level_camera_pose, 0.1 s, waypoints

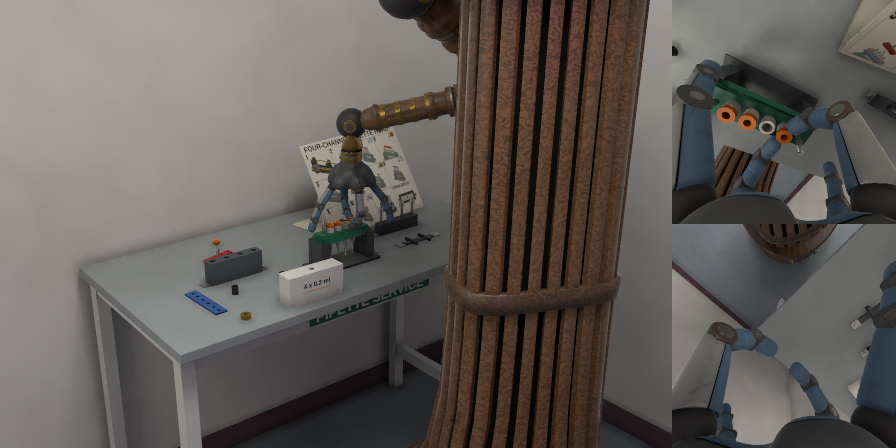R 492 740 2277, 0 100 0, -62 0 79, 32, tips 0 -25 163, 146 0 157, 0 26 163, -146 0 157. L 37 797 2137, 0 100 0, -31 0 95, 20, tips 0 20 162, 116 0 177, 0 -20 163, -115 0 177. Base. Camera 909, 0 35 94, 100 1 0
R623685819500600500438500579032t500500500i500500500m500500500r500500500 L509699784500600500469500595020t500500500i500500500m500500500r500500500 B500500500

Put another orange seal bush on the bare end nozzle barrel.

R623685819500600500438500579031i499500500r499500500 L509696784500600500470500595027t500505500i504500498m500495500r496500498
